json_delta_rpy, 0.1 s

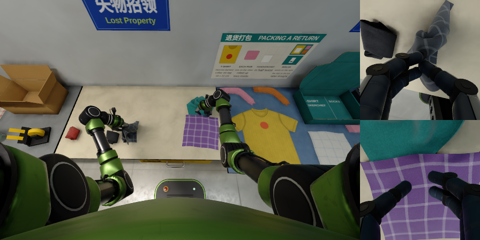R 606 -161 882, 7 -1 -100, -10 -100 0, 22, tips 0 -20 146, 12 19 147, -12 19 146. L 465 358 953, 14 6 -99, 15 -99 -4, 0, tips 0 7 145, 12 -5 147, -12 -4 146. Base. Head 0 62. Camera 98 1 1754, 47 0 -88, 0 -100 0

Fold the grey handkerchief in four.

{"left": {"position": {"x": 4.3, "y": -7.9, "z": 7.5}, "rotation": {"roll": -0.1, "pitch": -1.2, "yaw": -0.5}}}
